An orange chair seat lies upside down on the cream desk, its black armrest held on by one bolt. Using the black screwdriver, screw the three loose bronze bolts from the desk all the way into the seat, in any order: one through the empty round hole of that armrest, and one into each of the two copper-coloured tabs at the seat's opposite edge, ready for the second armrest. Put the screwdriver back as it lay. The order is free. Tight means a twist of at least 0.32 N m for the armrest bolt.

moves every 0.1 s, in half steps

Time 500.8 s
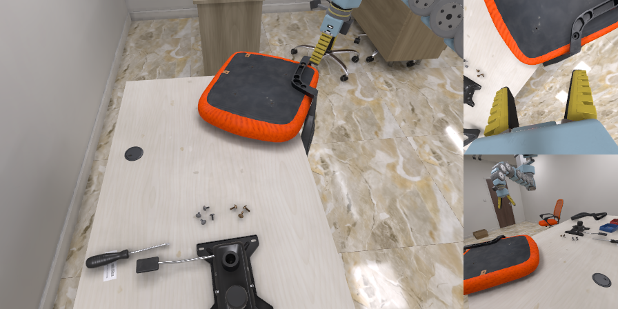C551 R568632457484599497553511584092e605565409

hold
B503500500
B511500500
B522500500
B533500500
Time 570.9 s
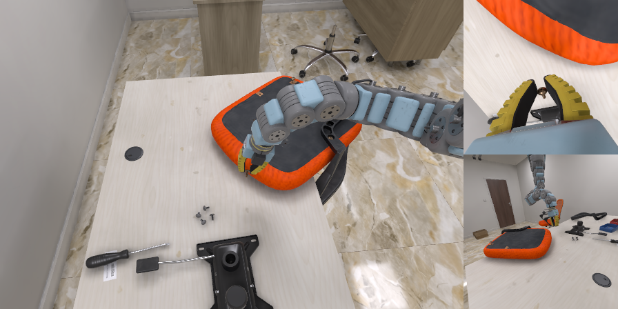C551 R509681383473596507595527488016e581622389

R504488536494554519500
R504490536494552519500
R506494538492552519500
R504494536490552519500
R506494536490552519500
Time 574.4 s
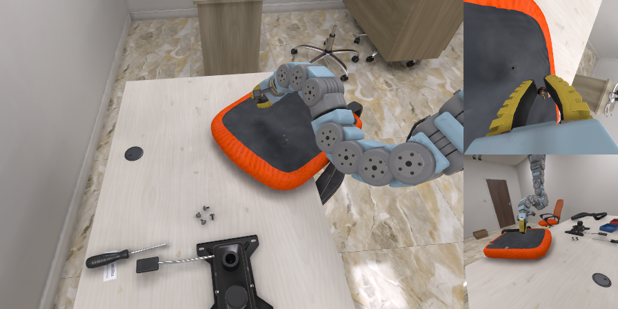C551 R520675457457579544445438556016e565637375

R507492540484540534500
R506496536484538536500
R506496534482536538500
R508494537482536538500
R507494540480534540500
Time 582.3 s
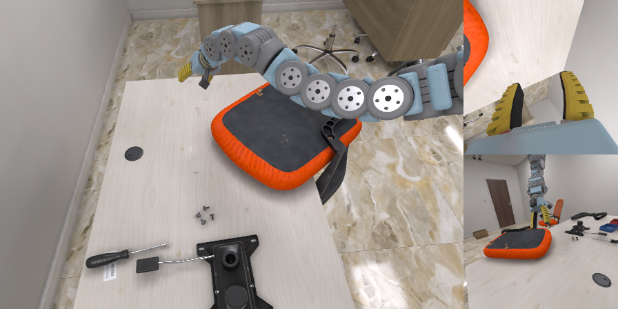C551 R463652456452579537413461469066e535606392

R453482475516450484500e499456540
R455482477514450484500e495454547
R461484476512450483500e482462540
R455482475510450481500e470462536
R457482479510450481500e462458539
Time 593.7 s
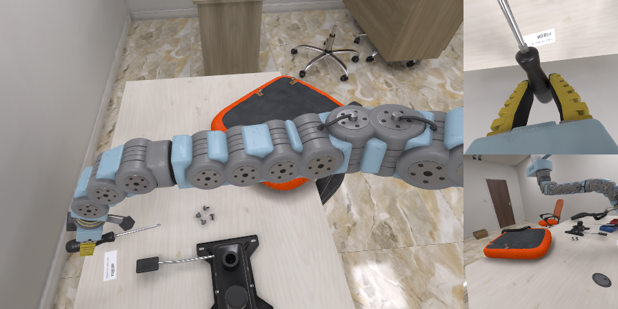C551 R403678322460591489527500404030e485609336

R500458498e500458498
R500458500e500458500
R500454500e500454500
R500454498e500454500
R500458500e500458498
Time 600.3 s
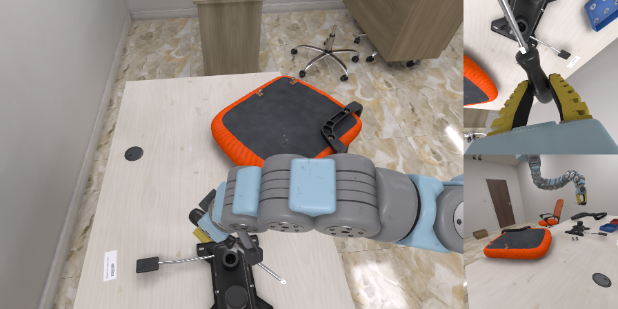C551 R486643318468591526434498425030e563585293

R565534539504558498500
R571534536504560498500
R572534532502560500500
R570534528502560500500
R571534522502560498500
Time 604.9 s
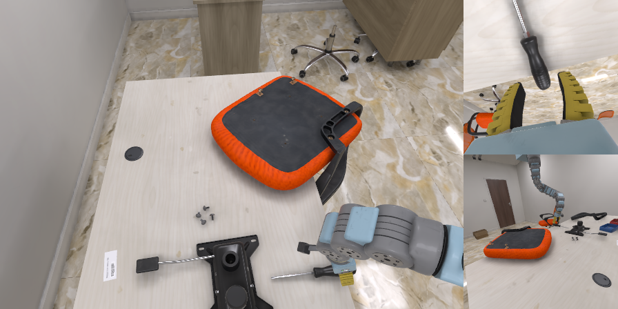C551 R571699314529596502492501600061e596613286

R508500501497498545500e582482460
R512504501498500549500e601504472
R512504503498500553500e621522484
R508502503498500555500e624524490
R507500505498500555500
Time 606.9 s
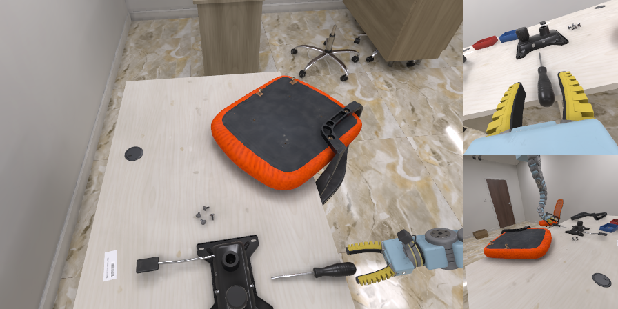C551 R578699315404528492492500600061e661639286

R504494502496498535500
R500494504497498529500
R500496500498496518500
R498496500499496508500
hold
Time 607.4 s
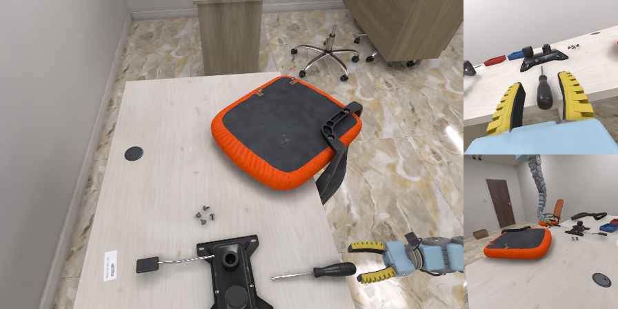C551 R579698315400507493493500600061e659645294

hold
hold
hold
R498500498
R496500498
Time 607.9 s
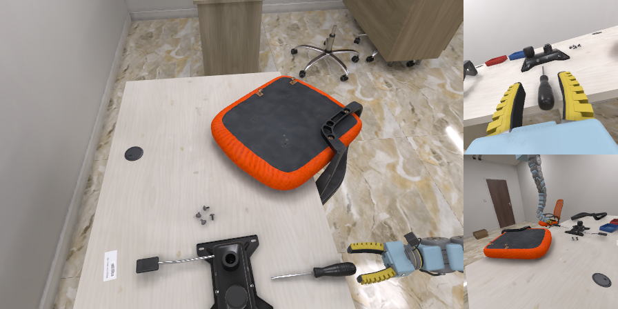C551 R579698315401506491491500600061e658645294

hold
hold
hold
R486514500
R470530497
R462534500
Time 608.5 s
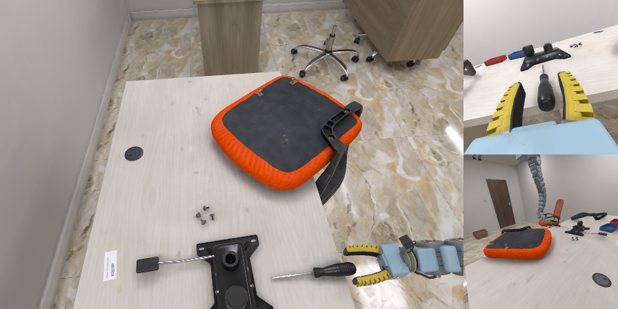C551 R575701314401506492492500600061e655648297

R466532498
R469524495500498498500
R468518498
R472514499
R473512497
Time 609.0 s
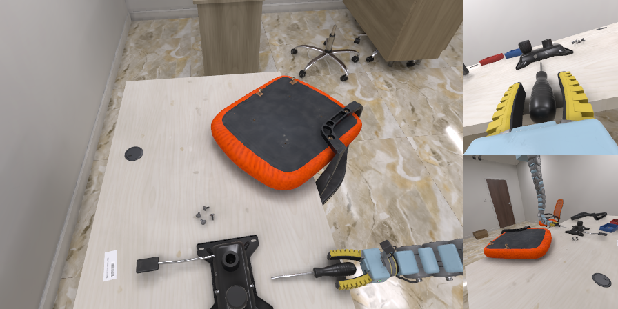C551 R566708313401505492492501600061e647651305

R472508499
R472506499
R485506496
hold
hold
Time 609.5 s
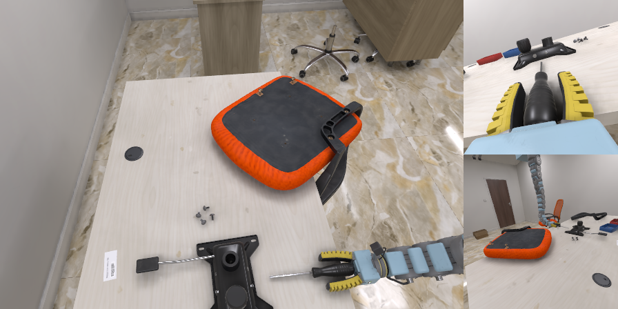C551 R561709313401506491491500600061e643652309

R500500500
hold
R500500500500500500460
R500500500500500500460
R500500500500500500460
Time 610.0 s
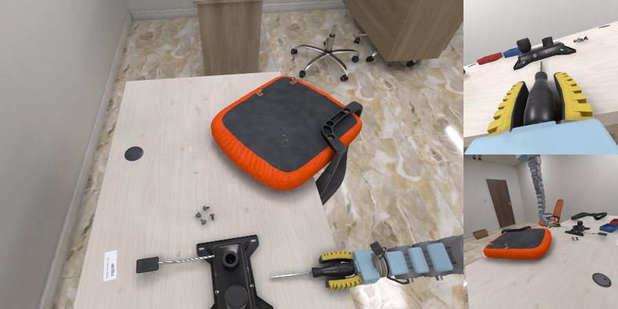C551 R561709313401506491491500600050e643652309

R500500500500500500460
hold
hold
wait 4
R500502502
hold
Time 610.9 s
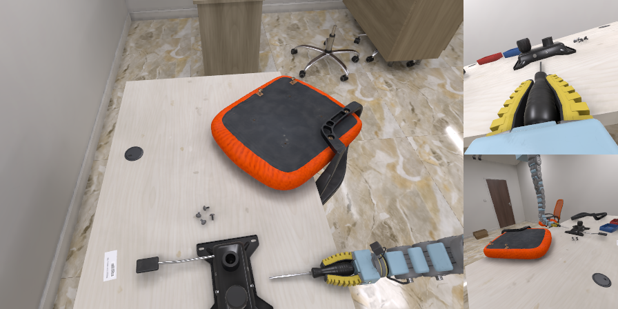C551 R561709313401506491491500600018e643652309

hold
R502486502
R502470502
R501460494
R496456498
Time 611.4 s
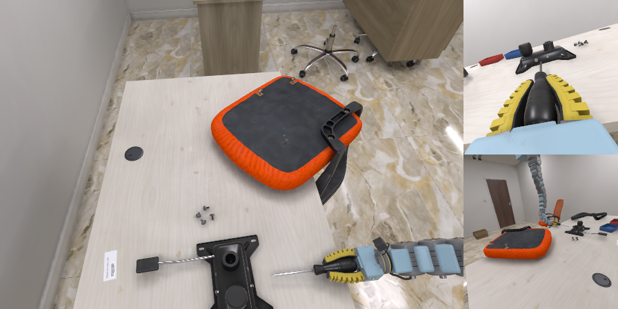C551 R561703314401507490490500600018e645649300

R492446497500500502500
R486436498
R469428493500496500500
R447424494500492498500e492472481
R433424494500490498500e481476496
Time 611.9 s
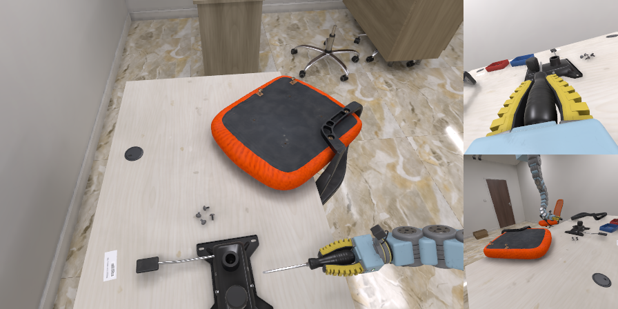C551 R552684313402510485484500599018e647642290

R427426494502488496500e468478504
R425428493501486494500e461478511
R424428491501484494500
R422428491503486492500
R420432491505486487500
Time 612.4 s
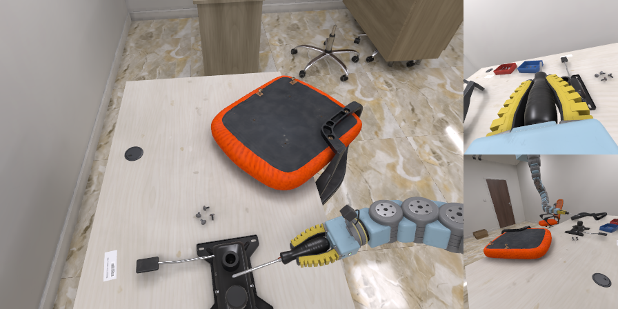C551 R532665311406519472471499596018e636635294

R422438489508484481500
R424444489511486473500
R426448490514488468500
R429450492514488468500
R431452492514486468500e388438509
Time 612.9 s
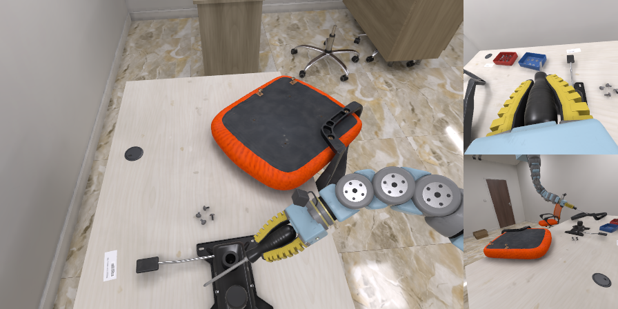C551 R511651308420548464458498591018e613623299

R433454496514486468500e379424500
R435456495514488468500e381418498
R447462494513490472500e400432503
R459468497510490479500
R476482499505494487500
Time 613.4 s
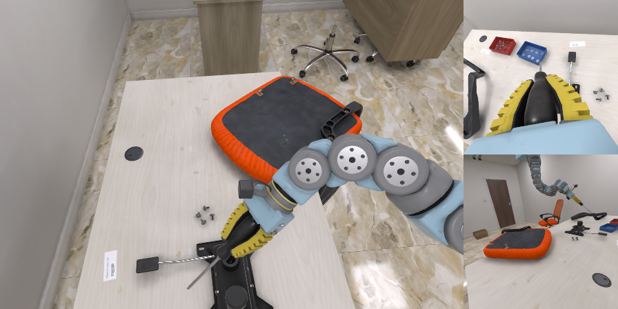C551 R497641306437569464450499586018e586605299

R492494499501498494500
hold
R500500500
hold
hold
B501500499
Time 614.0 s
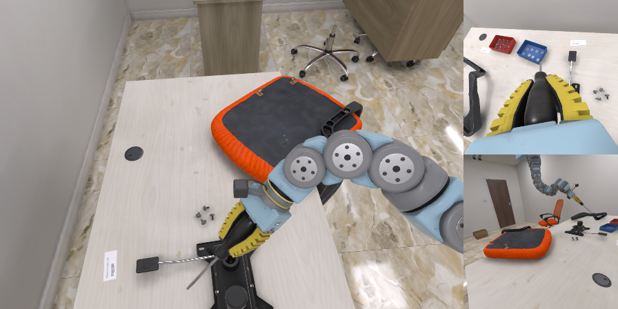C551 R496640306439571464449500586018e583604300

B502500494
B503500487
B504500479
B506500470
B508500462
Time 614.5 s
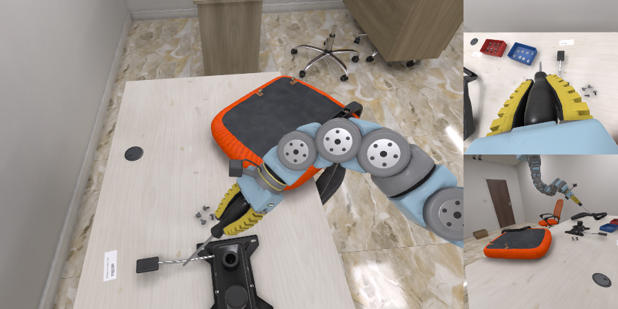C551 R493640320437571469456500590018e580604306

B510501455
B512501449
B514502443
B515503437
B516503432
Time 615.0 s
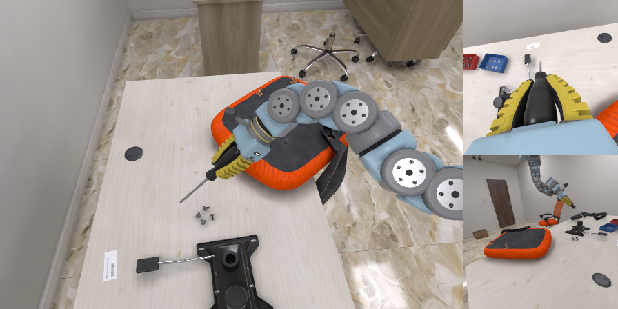C551 R489640358431571483476500597018e572604324

B516505428
B517506425
B518507423
B518509421
B518510420
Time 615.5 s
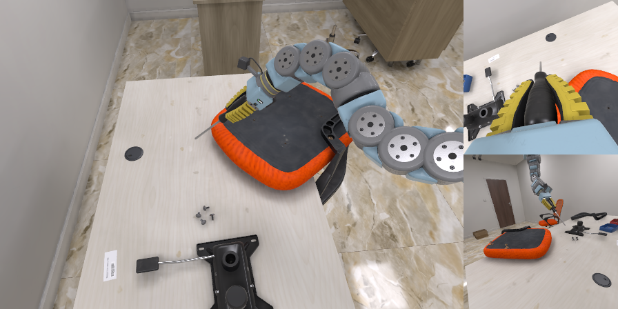C551 R497640406429571504506500600018e566604349

B517511419
B516512420
B515512422
B513512425
B512512429
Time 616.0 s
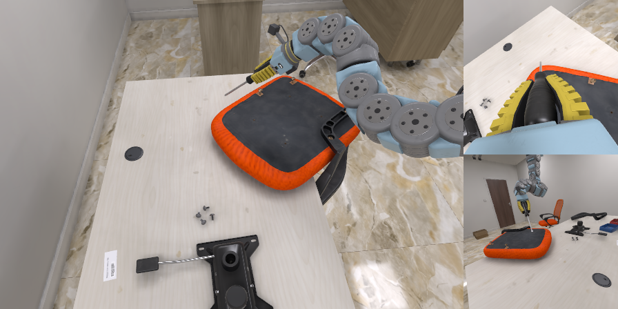C551 R519640447434571525536501593018e568604373

B510512433
B508512437
B507511443
B506510449
B505509456
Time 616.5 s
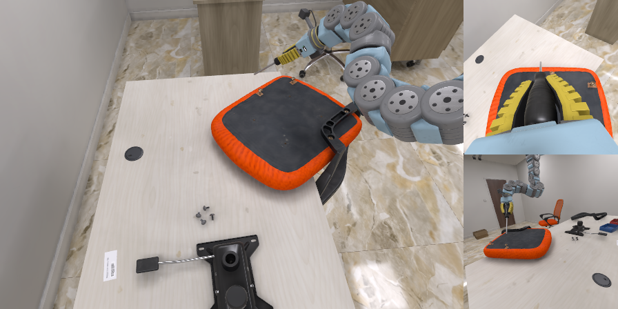C551 R543640470441571539556500583018e575604388

B504507463
B503505471
B501503479
B500501487
hold
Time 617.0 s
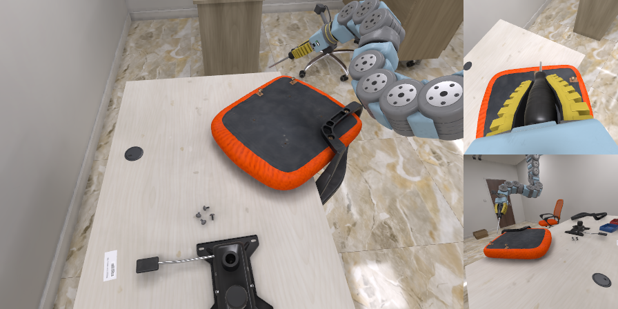C551 R555640478445571544563500578018e579604393

hold
hold
hold
hold
R500504500
R500518500e500518500
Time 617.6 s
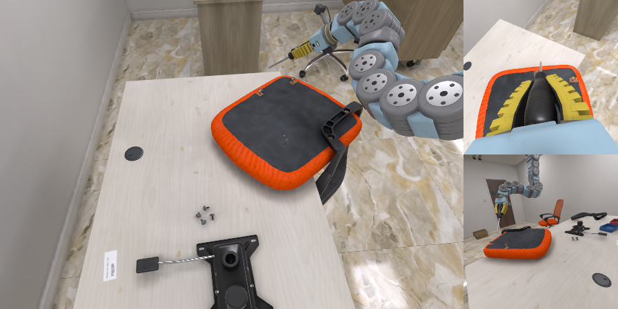C551 R554641477445571544563500578018e579604393

R500532500e500534500
R500540500e500540500
R500534500e498536500
R500522500e498524500
hold
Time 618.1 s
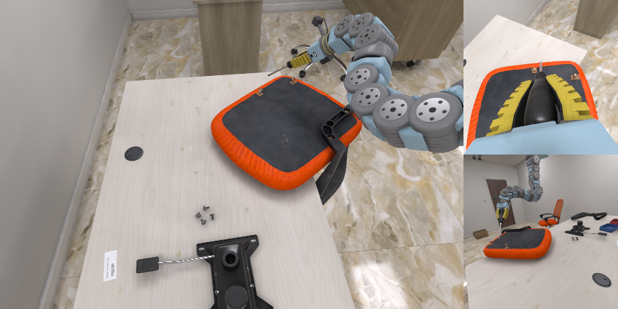C551 R554650477445571544563500578018e579613393

hold
hold
hold
hold
R494490503503490492500
R488480503508480481500
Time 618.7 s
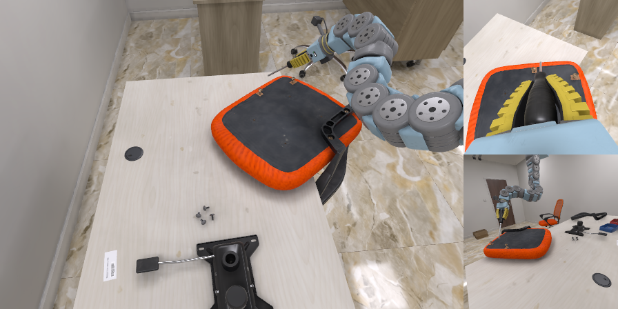C551 R554650477445571544562499579018e579613394

R481472508511472475500
R477472507512464468500
R477476509512460466500
R475484511512458466500
R475494509510456467500
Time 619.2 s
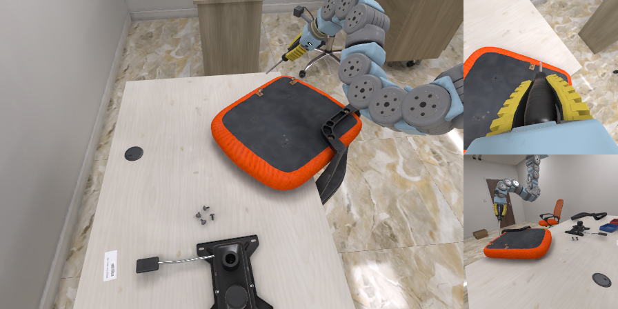C551 R548643480455582535526474593018e578610404

R475496509510454469500
R477498509510454469500
R477498509509454471500
R475498509507452473500
R475498509507452473500
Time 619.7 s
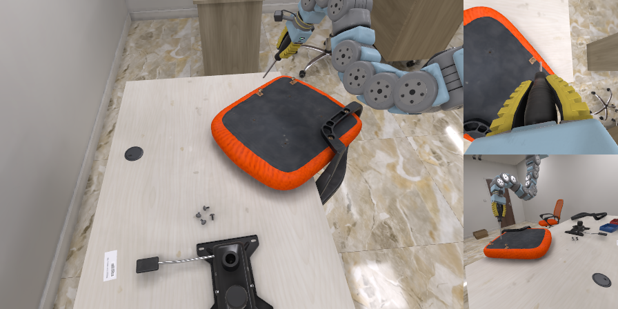C551 R541643482467591525473466590018e575605415

R477498509505452473500
R475500507503450473500
R475496511501450476500
R475498509499450478500
R477494509500448480500
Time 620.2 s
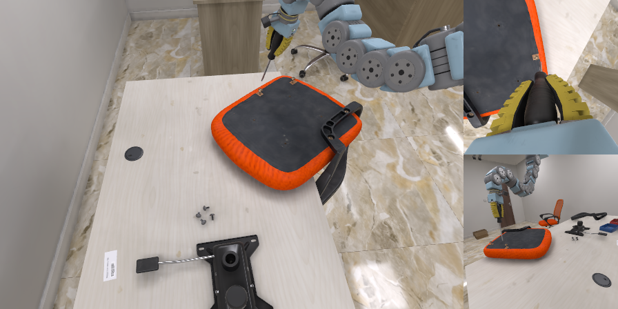C551 R534643485481597515428476565018e569596427

R477498507496448478500
R475494511494450479500
R475494509494450481500
R477494507494454485500
R483496506494460487500
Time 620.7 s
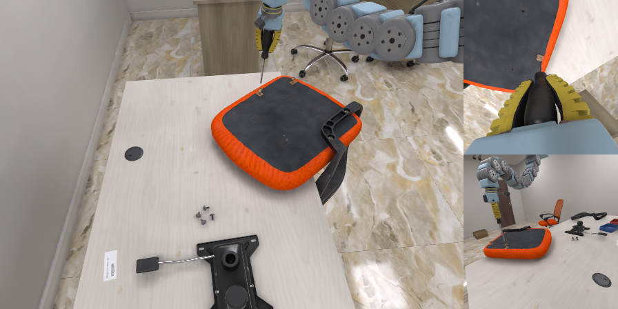C551 R527642487496600503403495523018e560582438

R488508503495472491500
R492518501498486496500
R500518498
hold
hold
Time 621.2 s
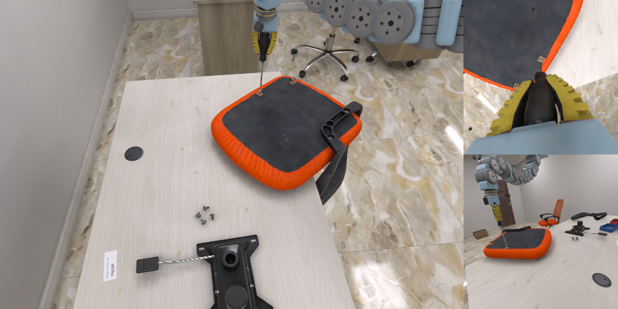C551 R525646488500600500400500510018e558578441

hold
hold
hold
R498498500
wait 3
R500500500500458500500
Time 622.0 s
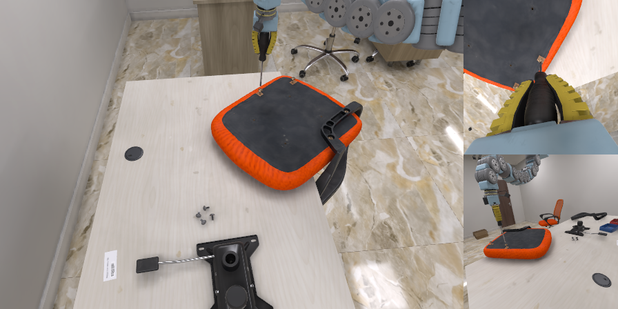C551 R525645488500600500400500510018e558578441

R500502500500416500500
R502502500500406500500
R502502500500406500500
R500504500500404500500
R502502502500404500500
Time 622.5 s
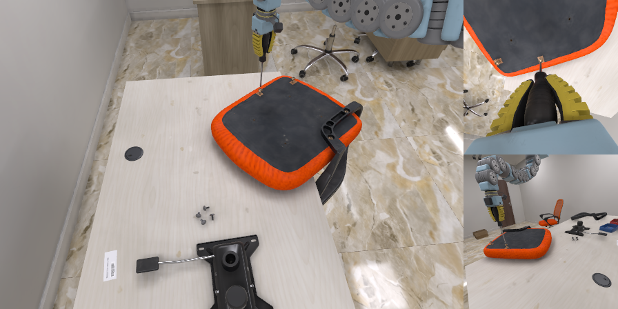C551 R525646488500600500422500437018e559576442

R500500500500404500500
R500502498500404500500
R500502500500404500500
R502500502498404500500
R502500500498406500500
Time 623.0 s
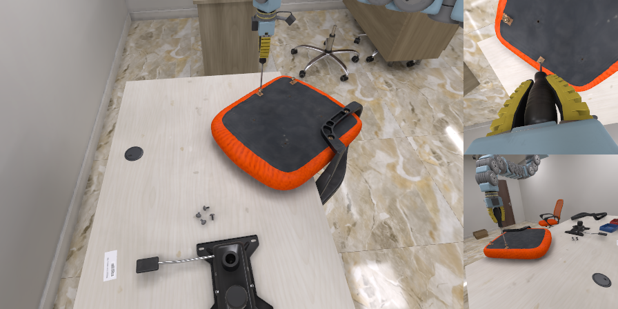C551 R525647488500600500514500401018e561565447

R500500500500406500500
R500502498500404500500
R498502500500410500500
R500500500500446500500
R500498500500482500500
